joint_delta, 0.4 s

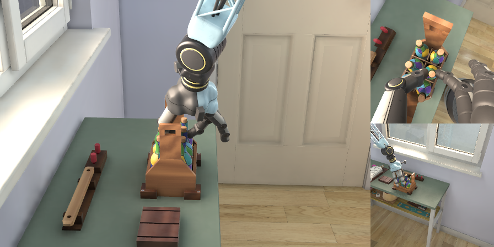R joints -23 51 -38 117 20 10 138, 662 -190 131, 14 -42 -90, -93 -36 3, 12, tips 0 -20 175, 30 95 177, 0 15 177, -30 95 176. Torso joints 582. Base. Camera 605 906 670, 5 -90 -42, -100 -5 1

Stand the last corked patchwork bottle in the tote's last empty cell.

R494503495500500499503502t500499500i500500500m500501500r500500500 B500500500
